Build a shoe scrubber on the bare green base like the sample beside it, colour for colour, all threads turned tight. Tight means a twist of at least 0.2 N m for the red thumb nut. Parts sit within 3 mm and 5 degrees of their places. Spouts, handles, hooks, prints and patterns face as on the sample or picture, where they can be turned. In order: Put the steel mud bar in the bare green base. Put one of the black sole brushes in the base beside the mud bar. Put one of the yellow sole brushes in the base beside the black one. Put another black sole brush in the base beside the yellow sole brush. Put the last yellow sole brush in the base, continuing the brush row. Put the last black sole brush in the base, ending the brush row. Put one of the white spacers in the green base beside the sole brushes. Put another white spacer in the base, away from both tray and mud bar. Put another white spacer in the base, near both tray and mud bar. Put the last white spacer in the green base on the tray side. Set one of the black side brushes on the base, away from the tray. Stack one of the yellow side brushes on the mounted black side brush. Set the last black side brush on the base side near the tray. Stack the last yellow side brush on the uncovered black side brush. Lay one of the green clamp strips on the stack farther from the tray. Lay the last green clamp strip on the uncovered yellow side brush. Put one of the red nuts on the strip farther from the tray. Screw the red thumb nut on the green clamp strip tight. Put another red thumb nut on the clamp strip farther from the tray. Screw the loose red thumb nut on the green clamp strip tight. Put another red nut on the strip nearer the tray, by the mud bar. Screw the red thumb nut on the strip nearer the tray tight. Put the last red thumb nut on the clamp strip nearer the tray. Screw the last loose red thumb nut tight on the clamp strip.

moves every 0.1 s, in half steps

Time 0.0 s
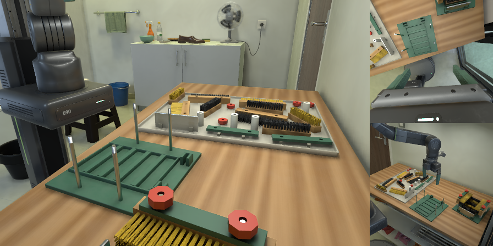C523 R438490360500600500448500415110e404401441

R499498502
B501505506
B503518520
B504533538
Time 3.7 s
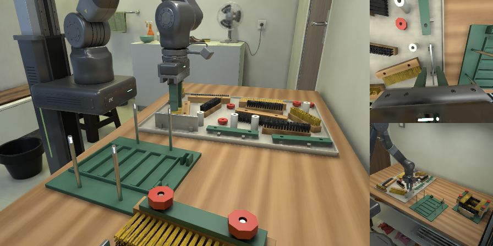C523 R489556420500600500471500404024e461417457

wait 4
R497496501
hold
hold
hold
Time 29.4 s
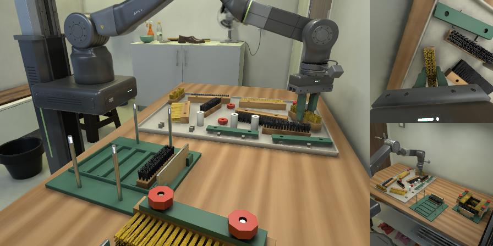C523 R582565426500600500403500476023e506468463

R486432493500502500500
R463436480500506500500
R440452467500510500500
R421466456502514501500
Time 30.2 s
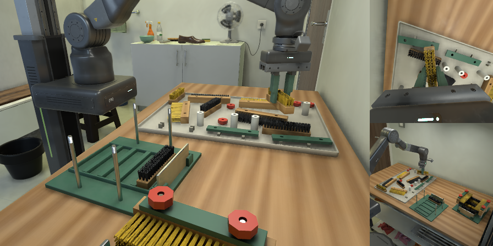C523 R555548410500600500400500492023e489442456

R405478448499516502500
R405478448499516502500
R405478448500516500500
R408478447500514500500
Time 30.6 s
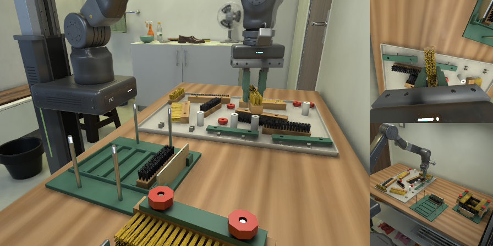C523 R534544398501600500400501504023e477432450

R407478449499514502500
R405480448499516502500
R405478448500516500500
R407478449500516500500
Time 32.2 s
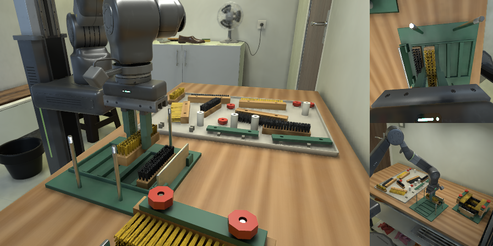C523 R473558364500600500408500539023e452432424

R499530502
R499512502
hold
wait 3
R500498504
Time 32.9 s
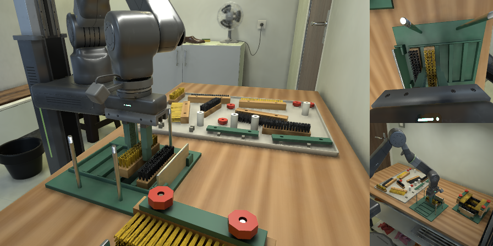C523 R473562364500600500408500539023e454434422

hold
hold
hold
R499506502
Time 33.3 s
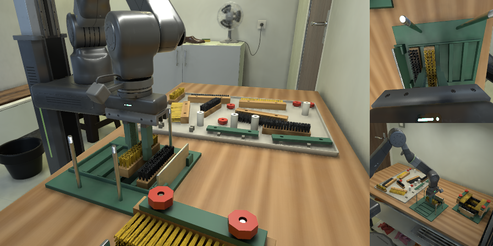C523 R473562364500600500408500539023e454434423

R501514503
R501516503
R499512502
R499510502
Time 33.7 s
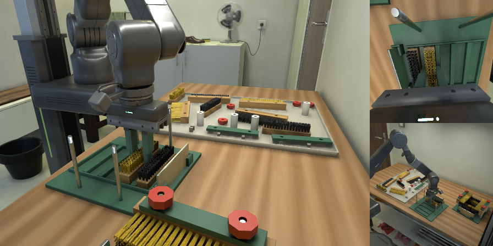C523 R473566364500600500408500539023e455436421

R499508502
R499504502
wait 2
R499500502500500500510
R499500502500500500507
hold
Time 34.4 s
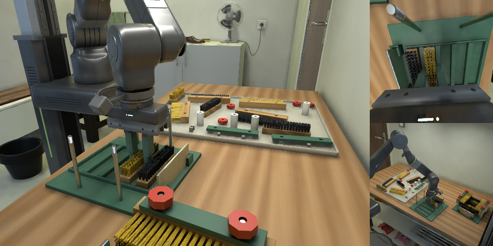C523 R473567364500600500408500539023e455437421

hold
hold
hold
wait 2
R499486502
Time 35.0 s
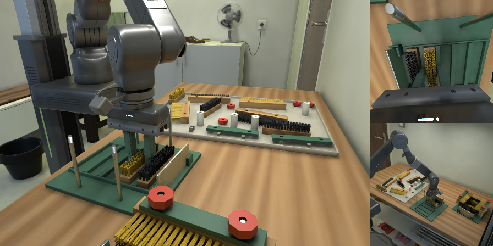C523 R473567364500600500408500539030e455437420

R499474502
R498454504
R501434507
R509422527
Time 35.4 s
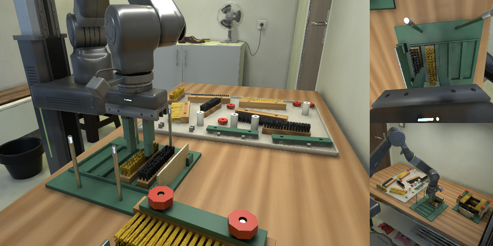C523 R473558364500600500408500539030e453431425

R521420545500502500507
R526422557500504500500
R529428565
R532448573500504500500
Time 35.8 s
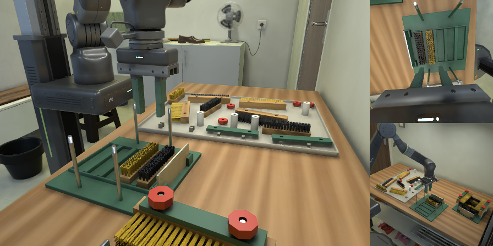C523 R479541376500600500409500540037e450420439

R535472579500504500500
R538492587503504499500
R542502593501506498500
R542514593500506500500
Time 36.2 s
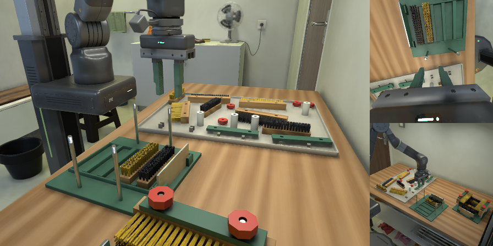C523 R488538395500600500410500544037e451415450

R543522591500504500500
R541526590501504498500
R540526592501504498500
R540526592502506501500
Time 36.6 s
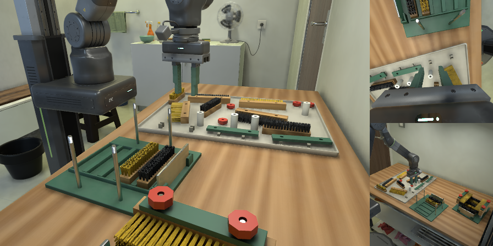C523 R496543412500600500412500547037e457414459

R541526590502506501500
R541526590501504498500
R540526592501504498500
R541526590501504498500
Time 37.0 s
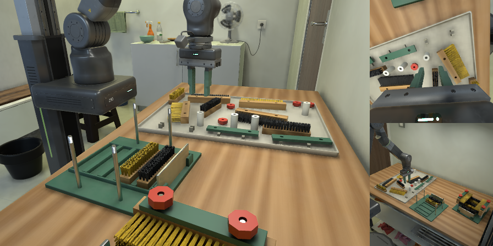C523 R507550435500600500414500550037e465416468

R540526588500504500500
R534524578500504500500
R530520563501504498500
R518518542
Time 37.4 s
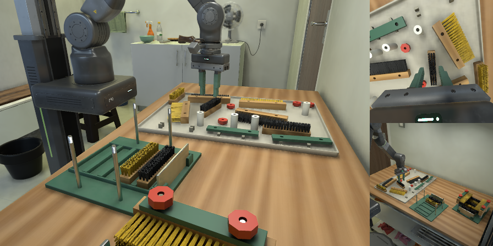C523 R515555452500600500415500553037e472419477

R509514522
R502508510
hold
hold
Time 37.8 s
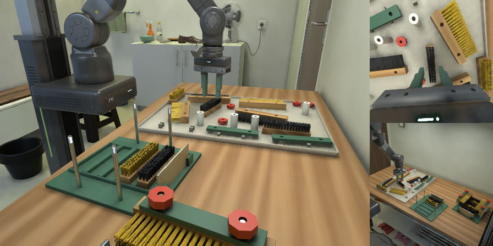C523 R517558455500600500415500553037e474420479

R498498499
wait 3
R498500499
hold
hold
R498498499
hold
R498504499500502500500
R498514499
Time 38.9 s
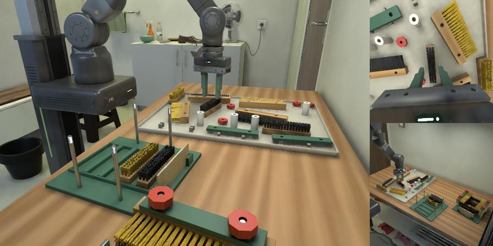C523 R516558455500600500416500554037e474421478

R496526498
R496538500
R497538501
R499528502
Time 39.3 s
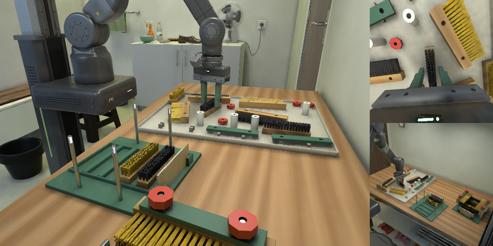C523 R516566454500600500416500554037e479425477

R497516501
R498506499
hold
hold
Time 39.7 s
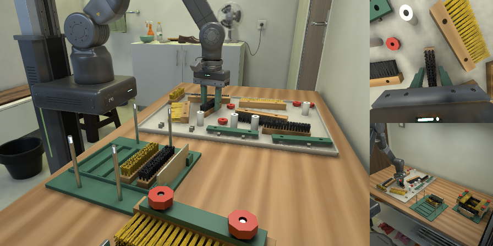C523 R516568454500600500416500554037e481427477

R499498502500500500478
hold
hold
R498500499
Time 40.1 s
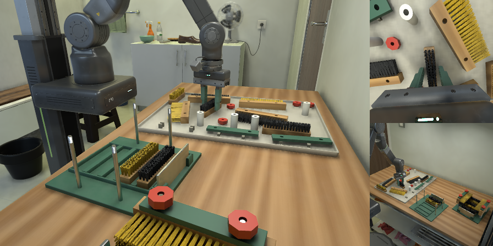C523 R516568455500600500416500554037e481426477

hold
hold
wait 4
R497488501
R498474499
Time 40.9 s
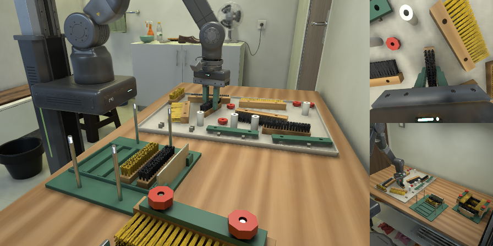C523 R516567454500600500416500554023e480426477

R494454493
R488438483500498500500
R474434461
R461442437500496500500
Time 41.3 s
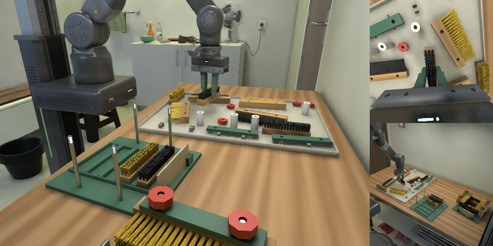C523 R514557452500600500415500553023e471418476

R452456420500496500500
R446468412500496500500
R445474412499494502500
R445476412499494502500
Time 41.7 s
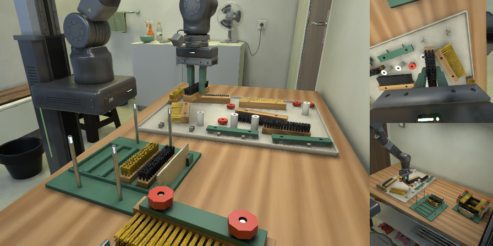C523 R502547431500600501413500550023e461414467

R445476412499496502500
R446474412498496499500
R446474412498494499500
R445476412
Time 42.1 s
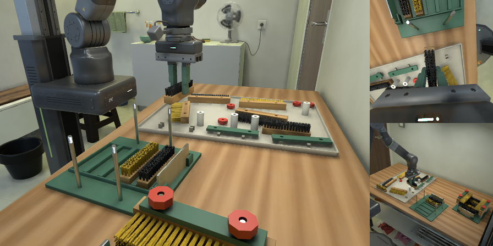C523 R490542412501600501411500547023e453412458

R445476412499496502500
R446478412499494502500
R446488412499494502500
R446502414498496499500
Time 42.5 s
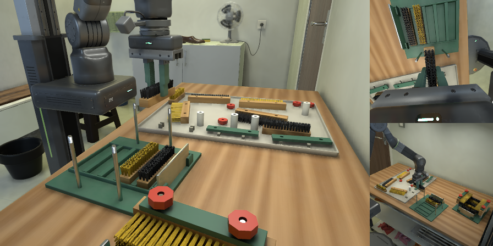C523 R478538392500600501410499543023e447414448

R448524418498496499500
R452546424500496500500
R457558428499496502500
R461560437497496501500
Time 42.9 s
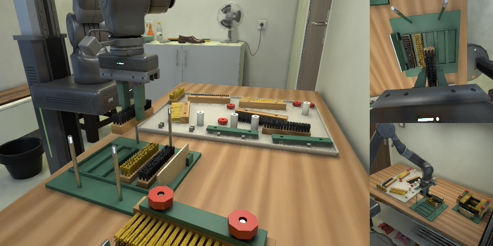C523 R468547374500600501409499540023e446421434

R473560458
R486560482
R495546496
R498528499
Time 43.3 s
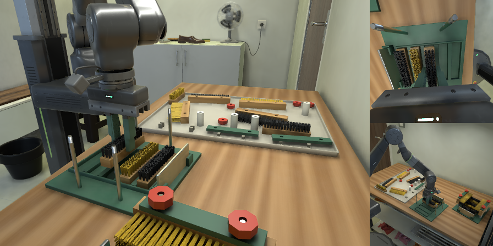C523 R464560368500600500408500539023e449429424

R499512502
hold
hold
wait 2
R498496504
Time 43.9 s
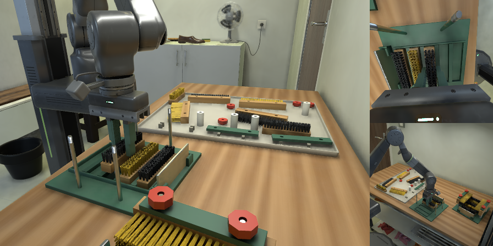C523 R464562368500600500408500539023e449430423

hold
hold
hold
R501508503
R503518504
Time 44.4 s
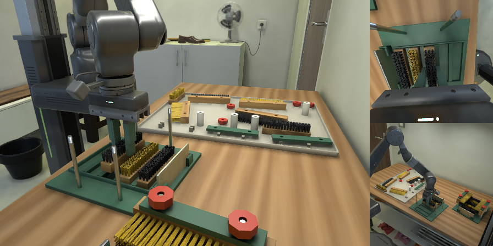C523 R464562368500600500408500539023e449431423

R501518503
R499514502
R499510502
R499508502
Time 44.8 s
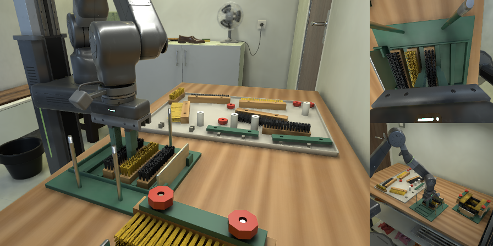C523 R464566368500600500408500539023e451433422

R499504502
hold
hold
R499502502500498500510
R499502502500498500507
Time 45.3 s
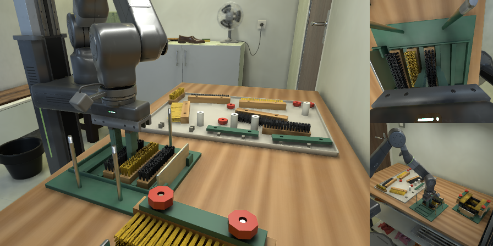C523 R464567368500600500408500539023e451433421

hold
hold
hold
hold
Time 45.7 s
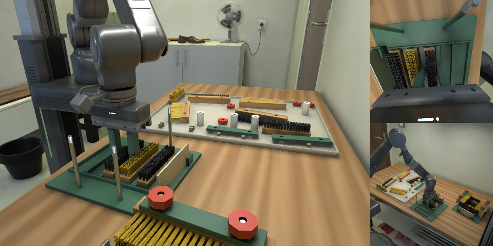C523 R464567368500600500408500539030e451434421

hold
hold
R498486504
R498470504
R500448504
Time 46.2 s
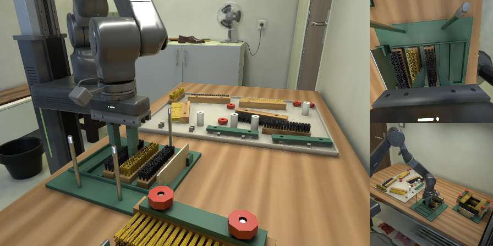C523 R464563368500600500408500539030e450432423

R501428512
R505420536
R509420560500498500507
R512422572
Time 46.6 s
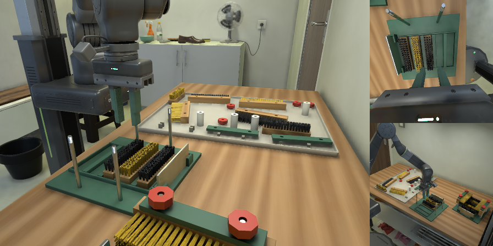C523 R466546377500600500407500538030e446421434

R511430579500498500500
R513454588500498500500
R517480599500498500500
R519500604500496500500
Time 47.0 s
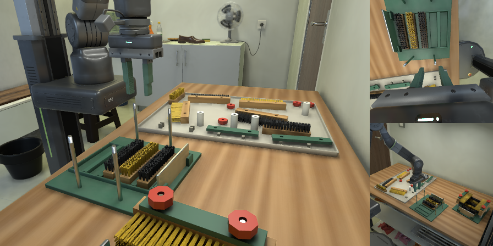C523 R470538397500600499407500536037e442411451

R518510606
R517516608503496499500
R517518608
R518520606500498500500
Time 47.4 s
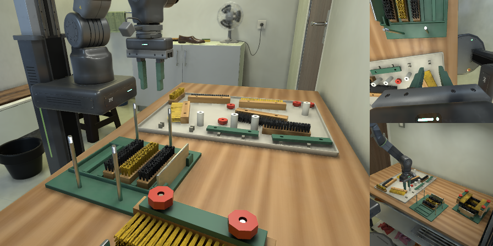C523 R473541418500600500406500534037e443407462

R518522606500496500500
R518522606
R518522606503496499500
R518522606
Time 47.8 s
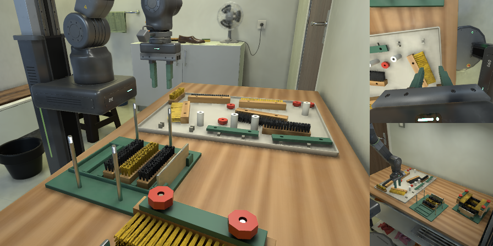C523 R478547444500600500405500531037e447406473

R520522607501498498500
R520522607501496498500
R518520606
R518522606502496501500
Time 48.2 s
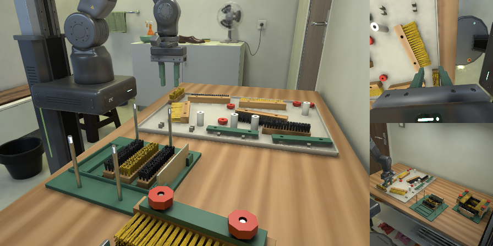C523 R482551468500600499404500529037e452407485

R519522604
R517520595503498499500
R515518580503498499500
R510518553
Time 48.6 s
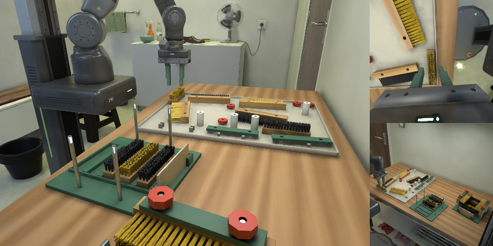C523 R485556487500600500404500527037e457409497

R506516529
R503508512501500498500
R501502503
hold
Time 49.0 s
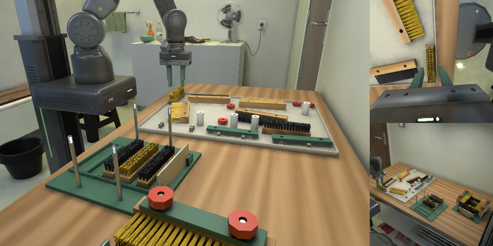C523 R486558489500600500404500527037e459411500

hold
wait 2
R501500498
hold
R499500497
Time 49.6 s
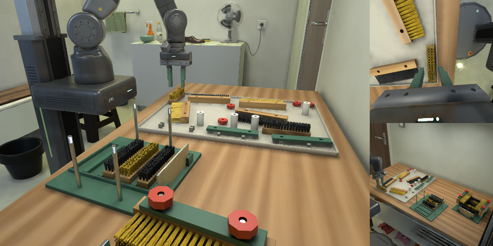C523 R486558489500600500404500527037e460411500

hold
R498500499
hold
R498506499
R498514499
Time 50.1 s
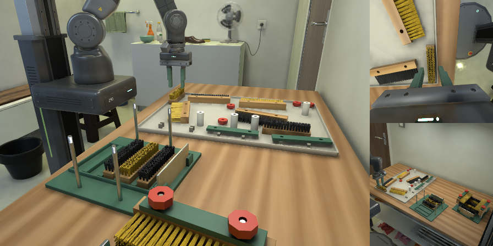C523 R486558489500600500404500527037e460412500

R501526498500502500500
R501538498
R500540500
R498530499
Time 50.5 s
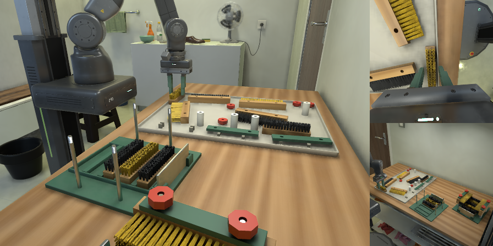C523 R487566489500600500404500528037e469417502

R498516499
hold
hold
R498498499500500500478
hold
